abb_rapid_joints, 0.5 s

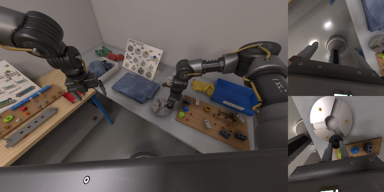R joints 92 29 -114 107 -67 -4 -71, 481 -217 129, -1 0 -100, 84 -55 0, 23. L joints 130 32 -127 128 -59 18 -168, 431 240 321, 0 0 -100, 22 -98 0, 110. Torso joints 873. Base. Camera 125 -4 710, 60 -3 -80, -6 -100 0
T_ROB_R: MoveAbsJ [92.1,29.0,-114.4,106.7,-67.3,-4.5,-70.5], vmax, fine, tool0;
T_ROB_R: g_MoveTo 23.2;
T_ROB_L: MoveAbsJ [129.7,32.0,-127.1,127.8,-59.2,17.9,-167.5], vmax, fine, tool0;
T_ROB_L: g_MoveTo 110.0;
Set_torso [872.5];
Set_base [0.0,0.0,0.0];

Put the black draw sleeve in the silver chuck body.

T_ROB_R: MoveAbsJ [89.0,20.7,-113.0,96.3,-67.0,-3.4,-66.9], vmax, fine, tool0;
T_ROB_R: g_MoveTo 0.3;
T_ROB_L: MoveAbsJ [129.6,32.0,-127.0,127.8,-59.1,17.9,-167.5], vmax, fine, tool0;
Set_base [0.1,0.0,0.0];
